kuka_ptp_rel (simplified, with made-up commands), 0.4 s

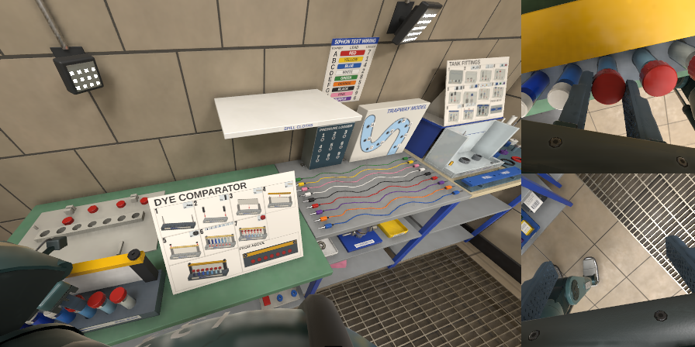R joints -66 48 20 135 -149 52 -152, 201 -369 864, 33 1 -94, -2 -100 -1, 110. L joints 66 123 -114 126 72 -43 10, 138 489 916, 7 0 -100, 4 -100 1, 31. Torso joints 502. Base. Head 15 40. Camera 111 22 1440, 74 20 -64, 26 -97 0

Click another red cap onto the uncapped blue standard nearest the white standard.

R: PTP_REL {A1 0.19, A2 0.01, A3 -0.11, A4 0.25, A5 -0.20, A6 0.42, A7 0.20}
L: PTP_REL {A1 0.08, A2 -1.48, A3 -1.38, A4 -1.31, A5 -0.70, A6 1.28, A7 0.65}
L: GRIP(0.0)
